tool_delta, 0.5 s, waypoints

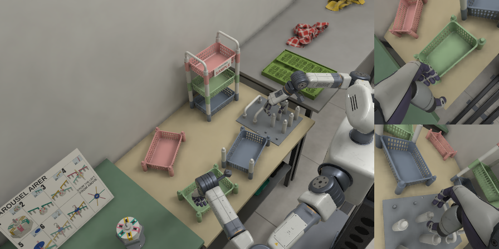R 328 1390 1208, 0 100 1, -100 0 -8, 41, tips 16 19 124, 24 75 125, 6 75 125, -10 40 66, -22 39 59. L -27 1362 682, 21 91 -35, 48 -41 -78, 42, tips 15 -19 124, 21 -75 125, 4 -75 125, -12 -76 122, -27 -78 109. Base. Camera 1508, -7 77 64, 100 9 0

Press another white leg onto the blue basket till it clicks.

R500500551500500500486t500507500i500492500m500492500r500500500l500500500 L500500500500500500501t500500500i500500500m500500500r500500500l500500500
